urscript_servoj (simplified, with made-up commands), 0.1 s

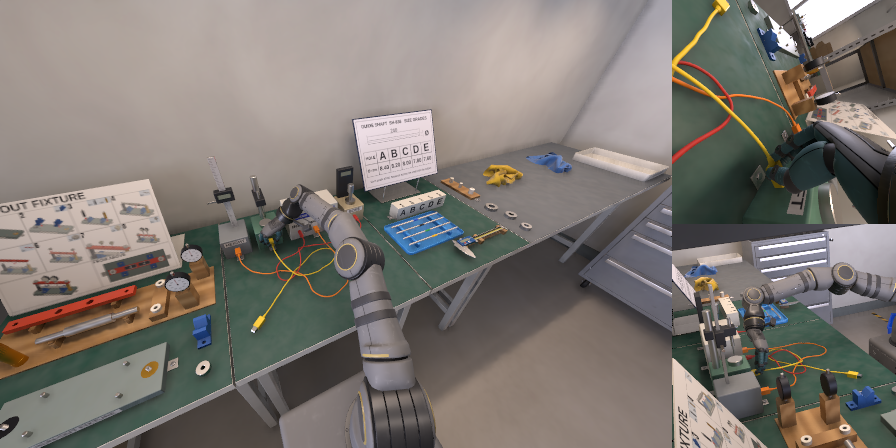R joints 21 63 45 44 3 69 -103, 639 85 46, 30 8 -95, -10 99 6, 8, tips 16 29 104, 22 48 107, 6 52 107. Torso joints 431. Base. Camera 14 123 595, 71 -33 -62, -42 -91 0
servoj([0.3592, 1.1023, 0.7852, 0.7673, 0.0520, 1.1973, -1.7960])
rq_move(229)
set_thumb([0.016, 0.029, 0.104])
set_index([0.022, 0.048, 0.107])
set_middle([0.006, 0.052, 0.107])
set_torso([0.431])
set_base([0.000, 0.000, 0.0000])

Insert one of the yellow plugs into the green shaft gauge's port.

servoj([0.3846, 1.0660, 0.7907, 0.8442, 0.0573, 1.1423, -1.7924])
rq_move(255)
set_thumb([0.017, 0.058, 0.090])
set_index([0.016, 0.029, 0.099])
set_middle([0.004, 0.033, 0.098])
